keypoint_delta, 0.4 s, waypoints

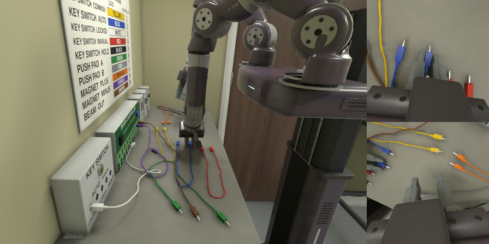R -2 251 983, -30 92 -24, -58 3 82, 31. L 43 397 801, -1 82 57, 100 -1 4, 16. Base. Camera 419, 1 36 93, 100 -4 0

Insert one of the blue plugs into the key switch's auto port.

R500500500 L500504500500501499500501499 B500500500
